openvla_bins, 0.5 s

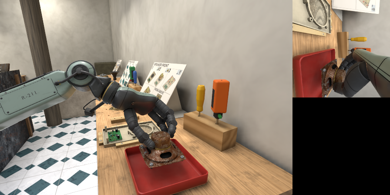R 34 110 419, 51 78 -37, 75 -20 63, 44, tips 21 25 149, 27 88 150, 5 88 150, -16 80 146. Base. Camera 310, -4 -97 -26

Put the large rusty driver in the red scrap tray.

129 134 129 128 127 128 65 128 128 128 128 128 128 128 128 128 128 128 128 128 128 128
